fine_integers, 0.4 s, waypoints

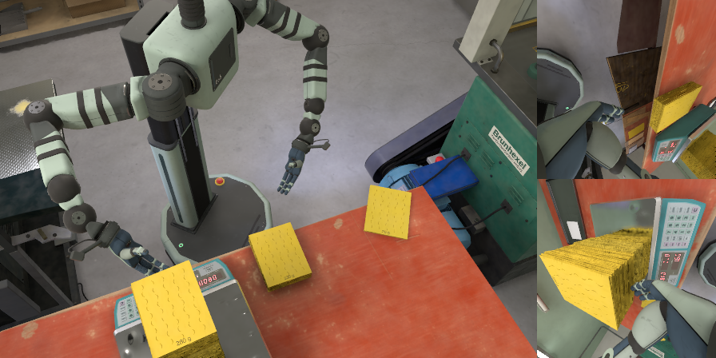R 246 -585 347, 99 2 14, 14 1 -99, 81, tips 13 -22 97, 17 100 97, 3 101 99, -11 101 96. L 366 -76 75, -7 -98 19, 2 19 98, 81, tips 13 19 99, 17 -96 101, 3 -98 101, -11 -98 98. Camera 666 -886 1352, -23 51 -83, 91 41 0
24631,-58474,34683,-11121,10936,-12542,8060,1258,-2153,9727,1738,10011,9722,309,10061,9862,-1061,10081,9591,36564,-7644,7528,13786,-415,-642,8060,1284,1850,9855,1723,-9639,10097,340,-9752,10121,-1084,-9832,9765

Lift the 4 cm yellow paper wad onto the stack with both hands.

25348,-53076,33612,-12233,10792,-10972,8060,1203,-2161,9731,1731,10014,9718,316,9995,9920,-1053,10074,9610,36601,-7649,7573,13780,-418,-639,8060,1363,1895,9836,1787,-9852,9912,346,-9756,10116,-1077,-9828,9770
